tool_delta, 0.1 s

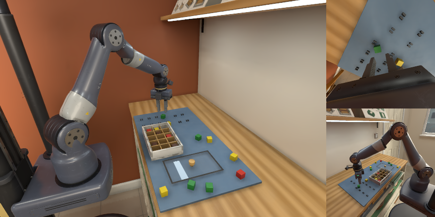R -27 435 926, 0 100 0, 93 0 -38, 31. Base. Camera 509, -2 42 91, 100 5 0

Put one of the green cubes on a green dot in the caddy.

R515496508500500506500 B500500500
